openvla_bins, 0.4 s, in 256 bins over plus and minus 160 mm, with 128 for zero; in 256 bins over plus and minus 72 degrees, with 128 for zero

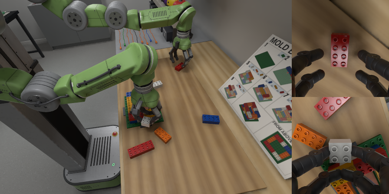R 7 76 577, 9 70 71, -95 -15 27, 24, tips 19 -20 145, 18 21 146, -18 5 140, -18 -4 140. L 195 -203 857, 7 69 72, 70 48 -53, 50, tips 18 33 147, 18 -33 146, -18 -33 146, -18 33 147. Base. Camera 1356, -9 -69 -72

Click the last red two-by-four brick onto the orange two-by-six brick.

134 69 174 126 105 105 20 128 128 128 128 128 128 128 128 128 128 128 128 132 127 133 128 129 129 100 128 128 128 128 128 128 128 128 128 128 128 128 128 128 128
